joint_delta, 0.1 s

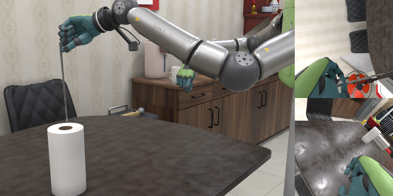R joints 30 67 -37 101 102 -69 -62, 450 -318 167, 0 1 -100, 18 98 1, 16, tips 17 25 106, 17 69 107, 6 43 74, -10 40 66, -21 39 59. L joints 66 38 -38 75 48 -50 -55, 792 336 423, 74 41 -54, -53 84 -9, 0, tips 17 -36 107, 19 -53 108, 6 -44 70, -10 -41 62, -21 -40 56. Camera 403 1283 522, 14 -96 -23, -99 -15 0

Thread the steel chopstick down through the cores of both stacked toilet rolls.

R500500500500500500500501t501500501i500500500m500500500r500500499l501500500 L487501500502496511501500t500498499i500502499m500500500r500500501l501500500
